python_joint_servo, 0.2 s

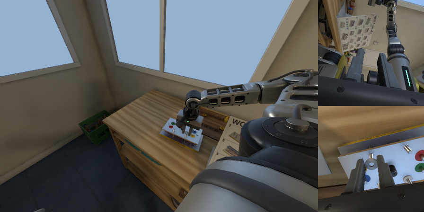R joints 72 97 -94 126 -105 72 105, 282 -409 890, 2 -6 -100, 96 29 0, 22. L joints 102 51 -148 107 -158 -66 125, 302 102 1000, -32 -95 0, -1 0 100, 25. Torso joints 437. Base. Camera 105 -58 1326, 60 -54 -59, -67 -75 0
right.servo_j([1.261, 1.687, -1.643, 2.196, -1.834, 1.259, 1.834])
right.gripper.move(0.022)
left.servo_j([1.784, 0.890, -2.575, 1.875, -2.763, -1.151, 2.184])
left.gripper.move(0.025)
torso.move(0.437)
base.move(0.000, 0.000, 0.000)

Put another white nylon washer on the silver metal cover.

right.servo_j([1.239, 1.673, -1.662, 2.183, -1.858, 1.224, 1.844])
right.gripper.move(0.000)
